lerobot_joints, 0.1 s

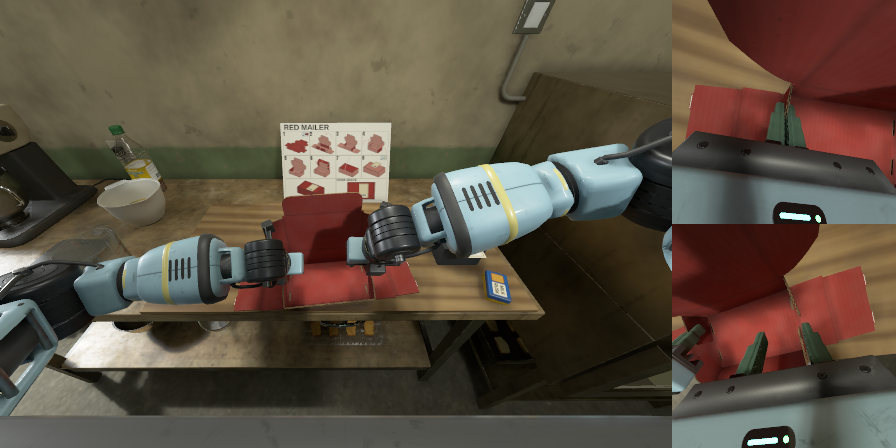R joints 119 24 -119 115 -114 59 -81, 465 -68 995, 43 10 -90, 5 -99 -9, 48. L joints 80 36 -87 113 -145 82 -97, 500 133 933, 57 2 -82, 4 -100 0, 2. Torso joints 496. Base. Head 0 42. Camera 124 -1 1427, 74 0 -67, 0 -100 0
{"right_j1.pos": 119.2, "right_j2.pos": 24.1, "right_j3.pos": -118.9, "right_j4.pos": 115.2, "right_j5.pos": -114.3, "right_j6.pos": 59.2, "right_j7.pos": -81.1, "right_grip.pos": 44, "left_j1.pos": 79.9, "left_j2.pos": 35.6, "left_j3.pos": -87.1, "left_j4.pos": 113.0, "left_j5.pos": -145.4, "left_j6.pos": 82.1, "left_j7.pos": -97.1, "left_grip.pos": 2, "t1.pos": 495.9, "forward.pos": 0.0, "left.pos": 0.0, "turn_left.pos": 0.0, "pan.pos": 0.0, "tilt.pos": 42.0}

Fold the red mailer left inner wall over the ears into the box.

{"right_j1.pos": 116.5, "right_j2.pos": 23.7, "right_j3.pos": -122.8, "right_j4.pos": 121.3, "right_j5.pos": -131.0, "right_j6.pos": 64.8, "right_j7.pos": -69.1, "right_grip.pos": 44, "left_j1.pos": 79.6, "left_j2.pos": 35.5, "left_j3.pos": -87.2, "left_j4.pos": 111.8, "left_j5.pos": -144.8, "left_j6.pos": 81.6, "left_j7.pos": -97.5, "left_grip.pos": 0, "t1.pos": 495.4, "forward.pos": 0.1, "left.pos": 0.0, "turn_left.pos": 0.0, "pan.pos": 0.0, "tilt.pos": 42.0}
